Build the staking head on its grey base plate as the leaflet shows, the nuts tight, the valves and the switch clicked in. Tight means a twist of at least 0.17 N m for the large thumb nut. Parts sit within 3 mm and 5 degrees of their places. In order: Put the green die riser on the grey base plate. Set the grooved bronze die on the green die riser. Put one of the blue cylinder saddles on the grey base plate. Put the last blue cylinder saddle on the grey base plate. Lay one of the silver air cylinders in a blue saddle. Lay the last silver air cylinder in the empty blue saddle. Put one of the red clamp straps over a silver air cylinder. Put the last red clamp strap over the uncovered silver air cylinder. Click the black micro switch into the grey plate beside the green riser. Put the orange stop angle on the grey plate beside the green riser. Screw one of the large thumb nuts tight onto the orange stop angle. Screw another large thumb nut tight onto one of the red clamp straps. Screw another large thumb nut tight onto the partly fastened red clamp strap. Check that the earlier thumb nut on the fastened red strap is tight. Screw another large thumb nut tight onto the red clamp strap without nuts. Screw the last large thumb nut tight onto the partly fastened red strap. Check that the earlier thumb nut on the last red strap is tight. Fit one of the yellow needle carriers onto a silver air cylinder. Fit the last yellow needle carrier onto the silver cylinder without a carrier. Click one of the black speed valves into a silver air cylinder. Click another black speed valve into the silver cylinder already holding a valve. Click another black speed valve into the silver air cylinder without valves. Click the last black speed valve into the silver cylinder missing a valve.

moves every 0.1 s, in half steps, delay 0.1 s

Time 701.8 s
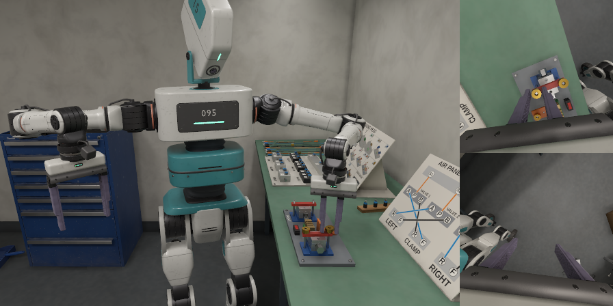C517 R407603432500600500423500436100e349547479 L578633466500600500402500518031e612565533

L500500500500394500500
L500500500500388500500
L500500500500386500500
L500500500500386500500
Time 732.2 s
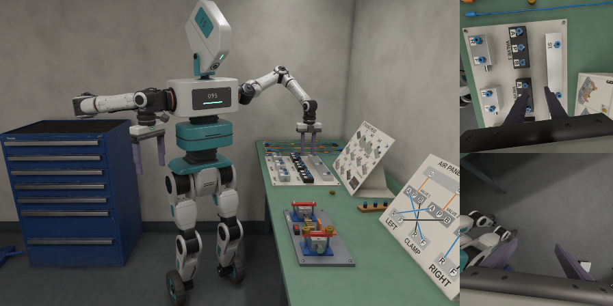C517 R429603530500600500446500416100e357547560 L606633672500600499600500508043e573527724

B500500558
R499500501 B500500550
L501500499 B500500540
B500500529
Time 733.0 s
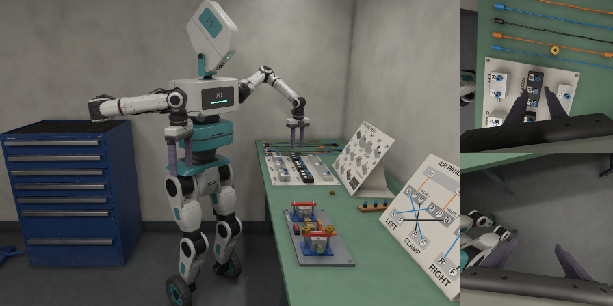C517 R455603526500600500466500406100e382547538 L598633702500600499596500529043e553527749

L500500500
hold
hold
L505500514500490500500
L512500530500478500500
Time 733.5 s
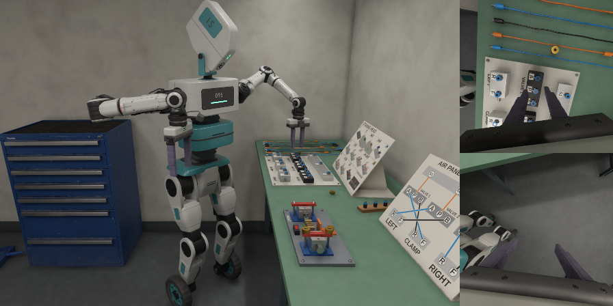C517 R455603526500600500465500406100e381547538 L598633702500600500595500530043e553527748

L521502554500460500500
L529504575500446500500
L534504586500438500500
L535508587500436500500
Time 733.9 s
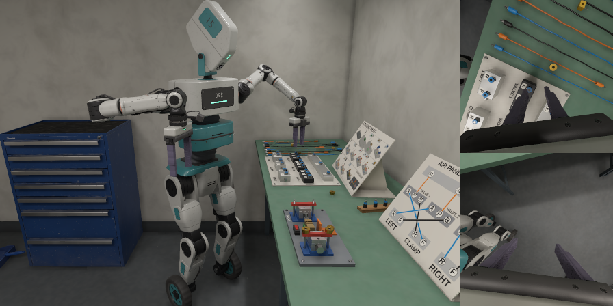C517 R455603526500600500465500406100e381547538 L604633715500600500580500560043e551525749

L527522573501448499500
L518536552501464499500
L512536530501478499500
L507526516501490499500
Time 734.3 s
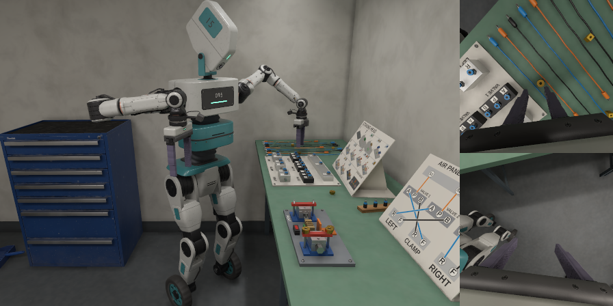C517 R455603526500600500465500406100e381547538 L609639729500600500554500584043e551526749

L503514506500496500500
hold
hold
hold
hold
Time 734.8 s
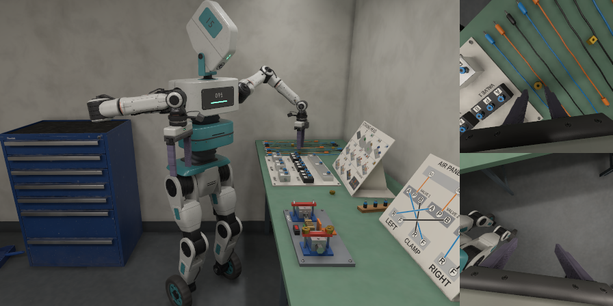C517 R455603526500600500465500406100e381547538 L610642731500600500552500586043e553528749

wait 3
L498512504
L495524510
L497536511
L498542510
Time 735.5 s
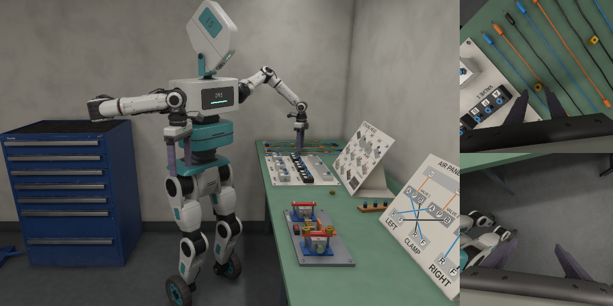C517 R455603526500600500465500406100e381547538 L609644732500600500552500586043e554528748

L498536504
L500522500
L500510500
hold
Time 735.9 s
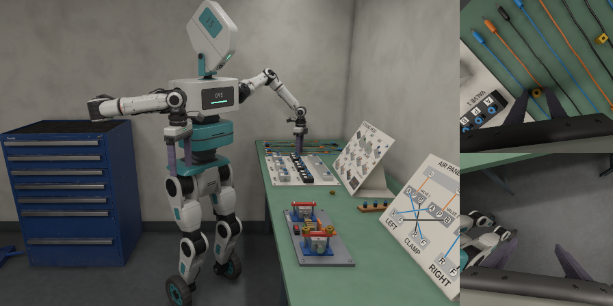C517 R455603526500600500465500406100e381547538 L609652733500600499552500586043e557532747

hold
L500500500500500500470
hold
hold
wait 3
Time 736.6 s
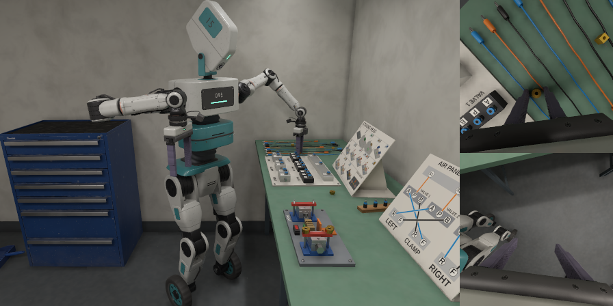C517 R455603526500600500465500406100e381547538 L609652733500600500552500586028e557532747

hold
hold
L500480497e486494508
L499458493
L494434473500494500500
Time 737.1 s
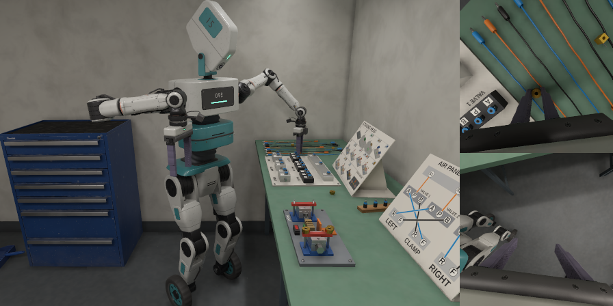C517 R455603526500600500465500406100e381547538 L609650733500600500552500586023e556531748

L488422449501488501500
L481434422501482501500
L478458403499478501500
L477480390499476501500e517508492
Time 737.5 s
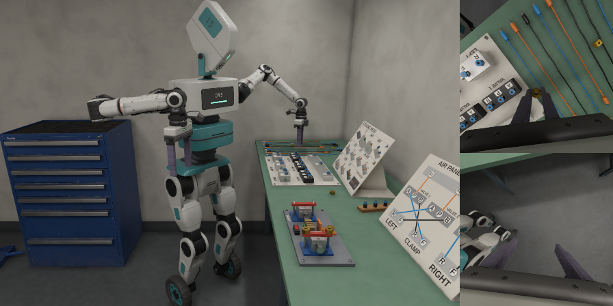C517 R455603526500600500465500406100e382547538 L606636722500600501544499590023e551525749

L476492383499476501500e531526490
L476496383500476500500e539534486
L476496383500474500500
L474498385499472501500
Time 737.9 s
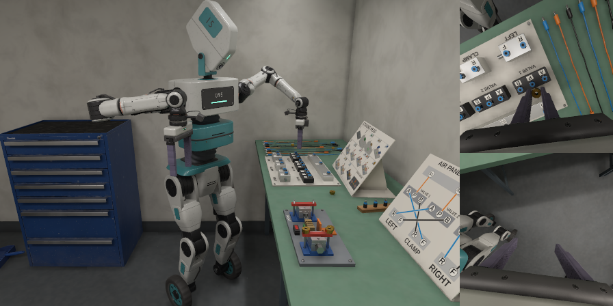C517 R455603526500600500465500406100e382547538 L601632697500600501528499596023e557529746

L476496383497474500500
L476496383499474499500
L476496383500474500500
L477496385500474500500
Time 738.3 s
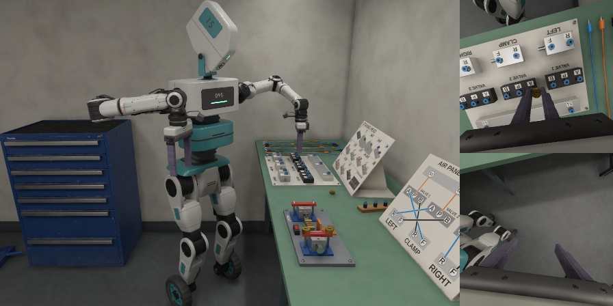C517 R455603526500600500465500406100e382547538 L596632671500600500508500600023e569544739

L475498386500474500500e552590413
L474498385500474500500
L474496382499474499500
L476496383497474500500
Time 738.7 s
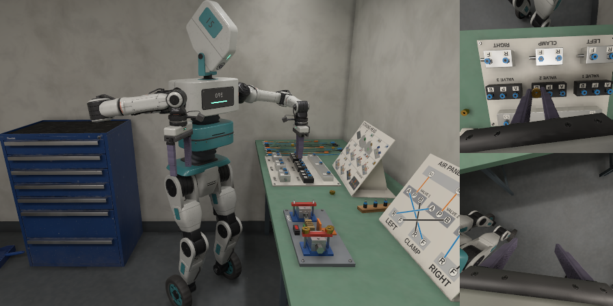C517 R455603526500600500465500406100e382547538 L590631646500600501488499599023e581564720

L475496386499476501500
L478496400500478500500
L481498419499482499500
L486498442499488499500
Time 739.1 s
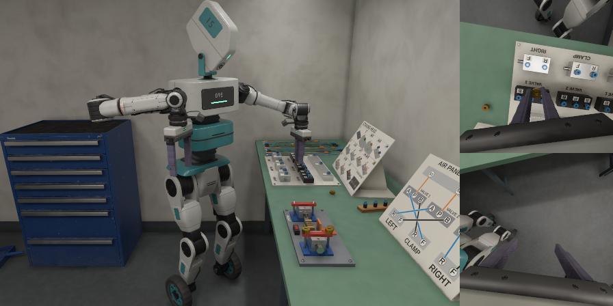C517 R455603526500600500465500406100e382547538 L585630621500600501470499595023e586575695

L491498464499492499500
L496500484
L499500496
L500500500499500501500
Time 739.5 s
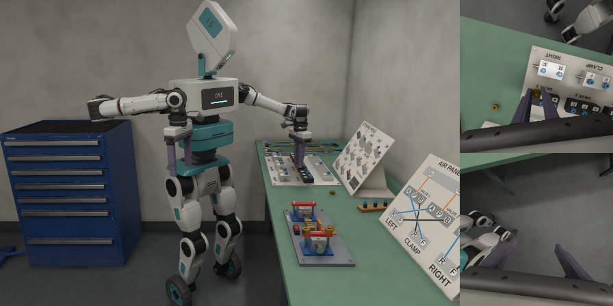C517 R455603526500600500465500406100e382547538 L583630613501600500463500593023e586577686

hold
B501500499
B510500496
B525500492
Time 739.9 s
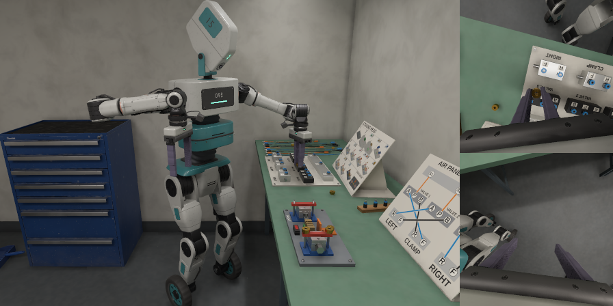C517 R455603526500600500465500406100e381547538 L583630612500600500464500593023e586577686

B539500487
B544499485
B540499486
B528500490
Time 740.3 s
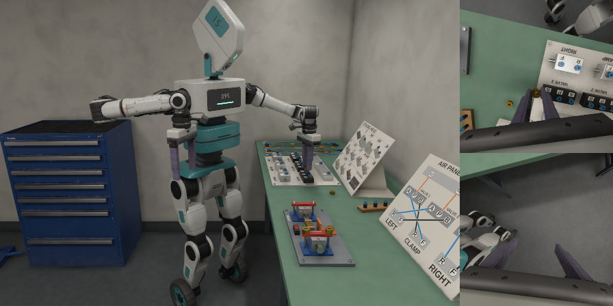C517 R461604515500600500462500407100e387547530 L592630597500600500467500594023e597577671

B511500494
B500500488
B497500471
R497500500 L497498497 B499500454
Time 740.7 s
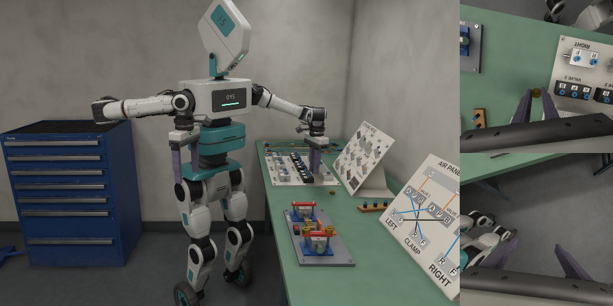C517 R461603510500600500459500409100e389547527 L595630588500600500470500595023e603577661

R497502497 B500500447
B501500449
B500500460
B500500478
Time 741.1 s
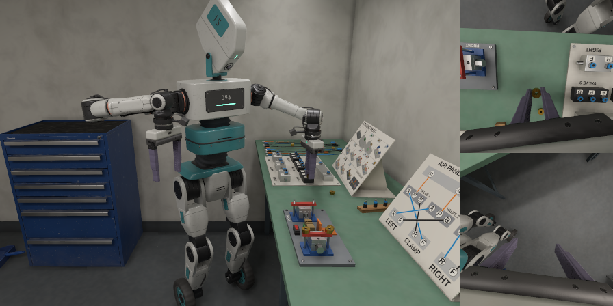C517 R442603514500600500446500416100e373547542 L586630571500600500484500599023e605577642

R503500500 L501500501
hold
R503500500
L500500500
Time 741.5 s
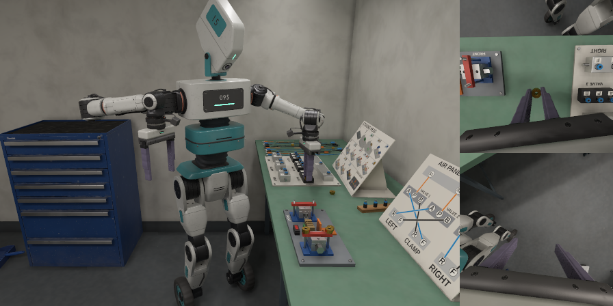C517 R438603515500600500443500418100e370547546 L584630567500600500488500599023e605577638

hold
hold
L499500499
L491498484500496500500
L481494463500492500500e493492460
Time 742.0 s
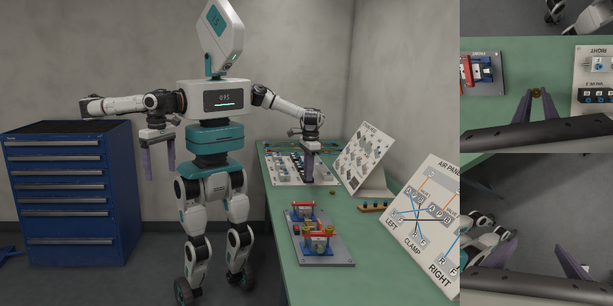C517 R438603515500600500443500418100e370547546 L584630567500600500488500599023e605577638

L468490437500486500500e484484433
L458488414500480500500e470486413
L449486402500476500500e462476401
L448486398499476499500e452474402
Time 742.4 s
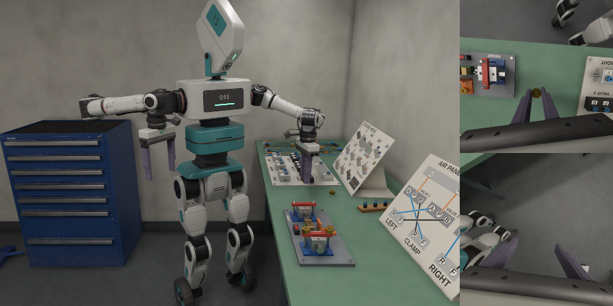C517 R438603515500600500443500418100e370547546 L577628554500600500478499597023e601575624

L447484396499476499500
L448488398497476500500
L455494411497480500500
L463500428497484500500
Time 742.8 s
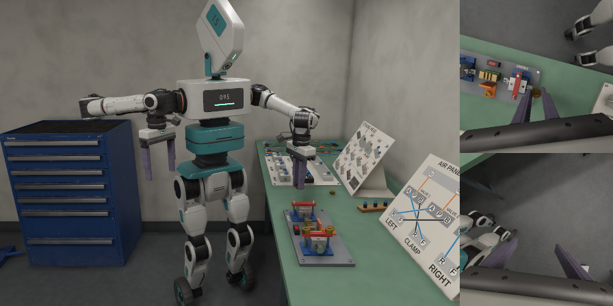C517 R438603515500600500443500418100e370547546 L566625531500600501460499592023e588570602

L476508451499488499500
L488514473499494499500
L495510489497498500500
hold
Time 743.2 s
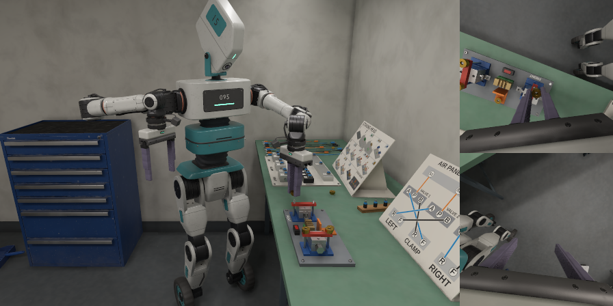C517 R438604515500600500443500418100e370547546 L560626520500600501452500588023e577567592

hold
hold
hold
hold
L503508497
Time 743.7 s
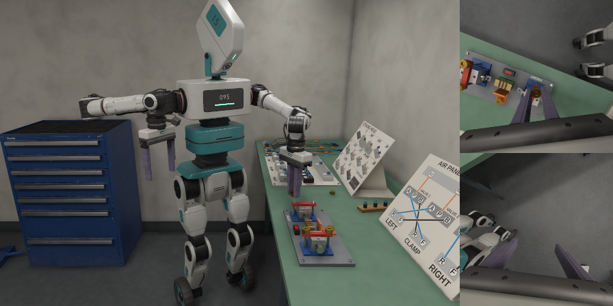C517 R438603515500600500443500418100e370547546 L560627520500600500452500588023e577568592

L507514496500498500500
L506518497
L501516499
L499514499
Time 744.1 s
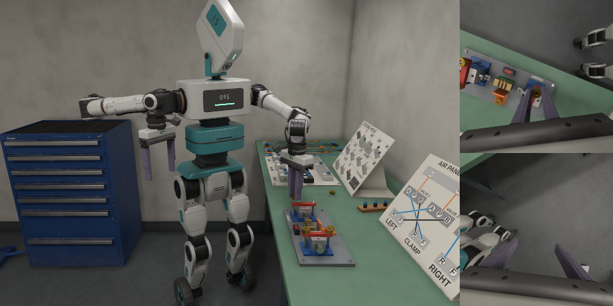C517 R438603515500600500443500418100e370547546 L561630519500600500451500587023e577568592

L499512499
L500508500
hold
hold
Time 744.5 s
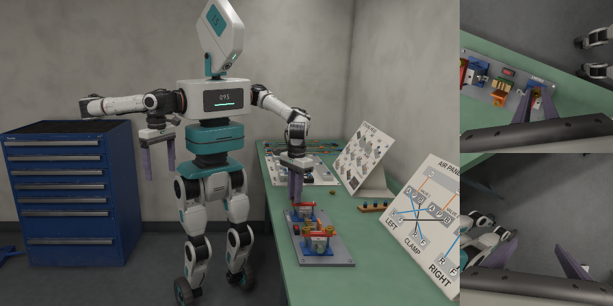C517 R438603515500600500443500418100e370547546 L561632519500600500451500587023e576570592

L500502500
L500506500
hold
hold
L501504499500534500500
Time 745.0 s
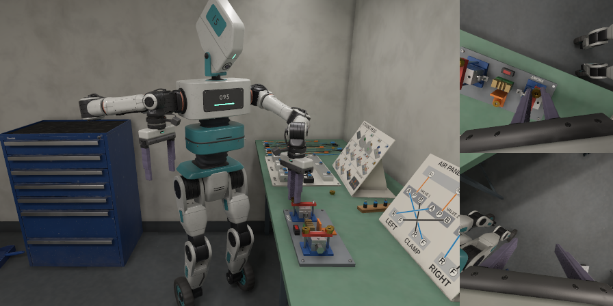C517 R438603516500600500443500418100e370547546 L561632519500600500451500587023e576570592

L501506499500572500500
L501506499500594500500
L501506499500606500500
L501506499499610499500
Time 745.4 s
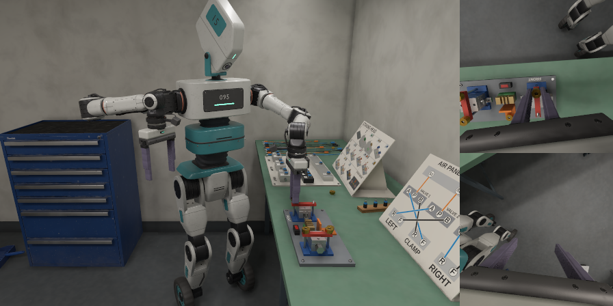C517 R438603516500600500443500418100e370547546 L561632519500600500504500600023e577568592

L501506499499612499500
L501506499500612500500
L501506499500612500500
L500506497500612500500
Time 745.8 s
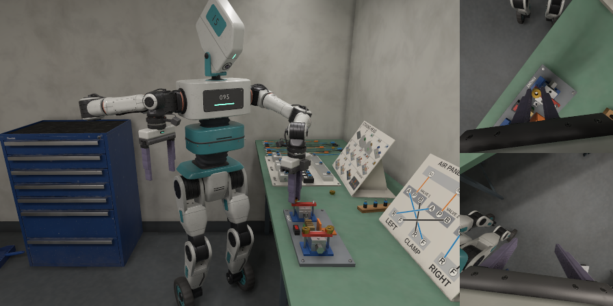C517 R438603516500600500443500418100e370547546 L561632519500600500577500564023e578566592

L500506497500612500500
L500506497499612501500
L500506497499612501500
L500506497500612500500
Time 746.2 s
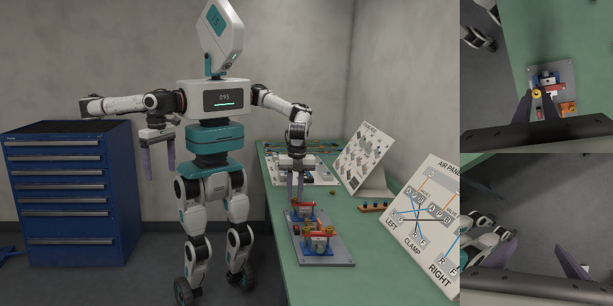C517 R438603516500600500443500418100e370547546 L561632519500600500599500485023e578564592

L500506497500612500500
L500506497499612501500
L499506499499612501500
L499506499500612500500
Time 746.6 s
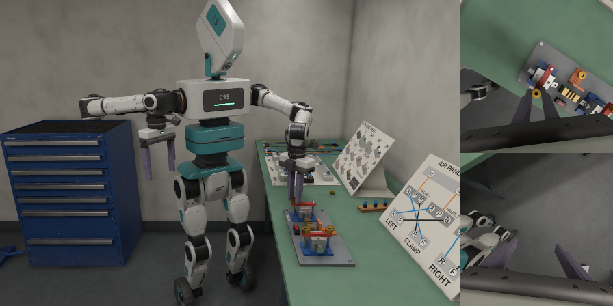C517 R438603516500600500443500418100e370547546 L561632519500600500555500417023e578563592

L499506499500612500500
L499506499500612500500
L499506499500612500500
L499506499500612500500
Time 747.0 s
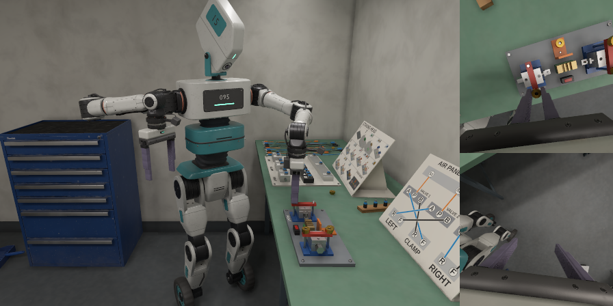C517 R438603516500600500443500418100e370547546 L561632519500600500475500403023e579561592

L500506500500612500500
L500506500500612500500e500506500
L500506500500610500500
L500506500500600500500
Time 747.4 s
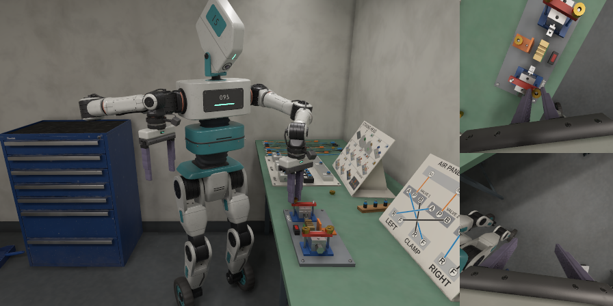C517 R438604516500600500443500418100e370547546 L561632519500600500411501454023e579561592

L500506500500584500500
L500506500500550500500
L500506500500518500500
hold
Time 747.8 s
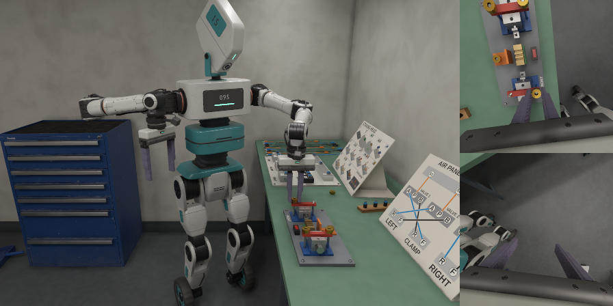C517 R438603516500600500443500418100e370547546 L561632519501600500400501502023e579560592

hold
L500506500501502501510
L500506500501502501508
L500506500500500500500
hold
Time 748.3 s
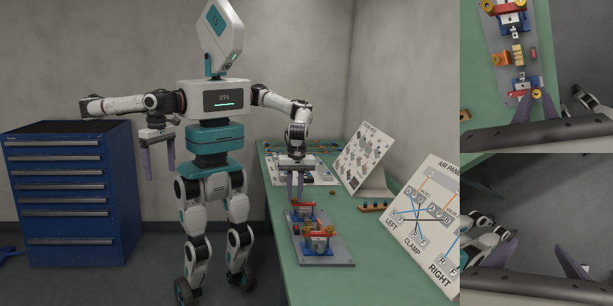C517 R438603516500600500443500418100e370547546 L561632519500600501400500503023e579560591

hold
hold
L500498500500482500500
L500500500500448500500
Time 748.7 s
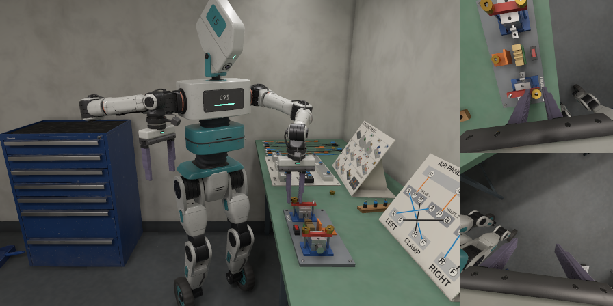C517 R438603515500600500443500418100e370547546 L561633519500600500400500502031e579560592

L500500500500418500500
L500500500500400500500
L499500499500390500500
L499500499500388500500
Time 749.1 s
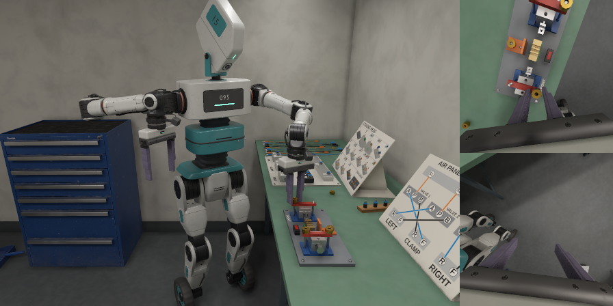C517 R438603515500600500443500418100e370547546 L561633519500600500414500449031e579561592

L500500500500388500500
L501500501500388500500
L500500500500388500500
L500500500500388500500
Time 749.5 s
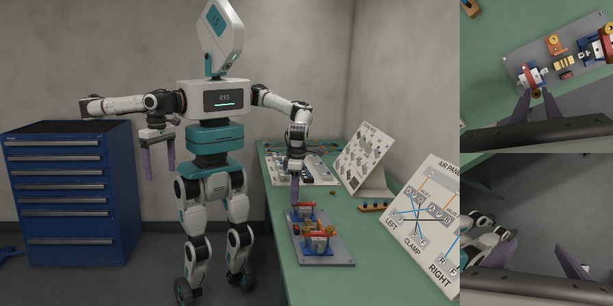C517 R438603515500600500443500418100e370547546 L561633519500600500482500402031e579562592

L500500500500388500500
L500502500500388500500
L500500500500390500500e497514500
L500500500500390500500
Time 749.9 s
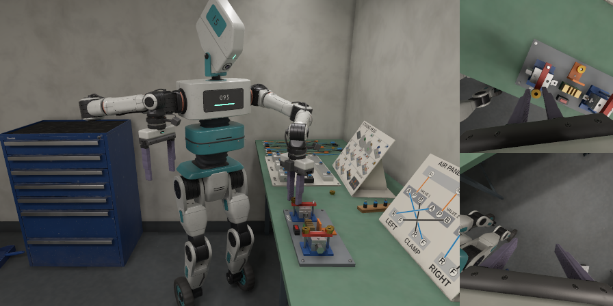C517 R438603515500600500443500418100e370547546 L561633519500600500562500422031e578563592

L500500500500388500500
L500500500500388500500
L500500500500388500500
L500500500500388500500
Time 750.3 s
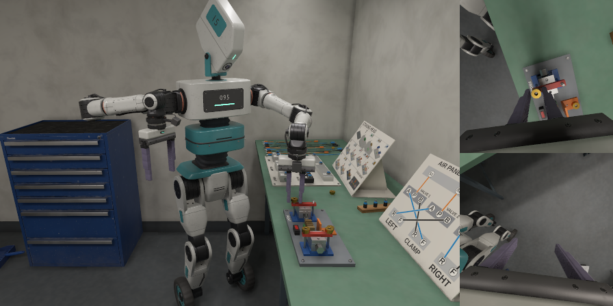C517 R438603515500600500443500418100e370547546 L561633519499600500600501495031e578565592

L500500500500388500500
L500500500500388500500
L500502500501388499500
L500502500501388499500
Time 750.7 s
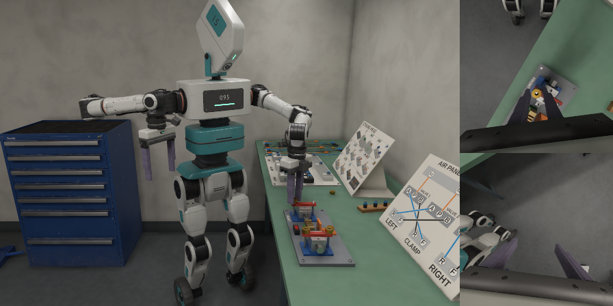C517 R438603515500600500443500418100e370547546 L561633519500600499570501572031e578567593

L500500500500388500500
L500500500500388500500
L501500501500388500500
L500500500500390500500
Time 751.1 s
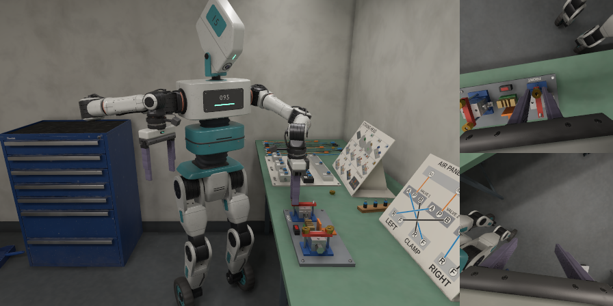C517 R438603515500600500443500418100e370547546 L561633519500600500492500600031e577568592

L501500499501396499500e489514500
L500500500500406500500
L499500501500432500483
L500500500500468500500
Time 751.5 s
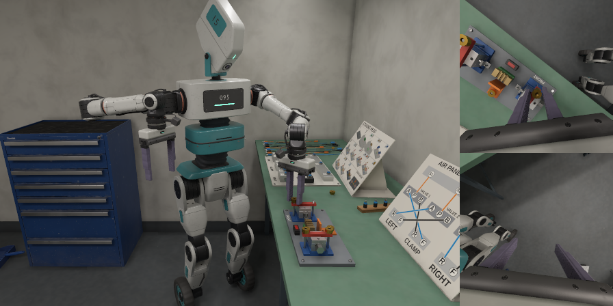C517 R438603515500600500443500418100e370547546 L561633519500600500424500565031e576571592

hold
hold
hold
hold
L501500499500520500500
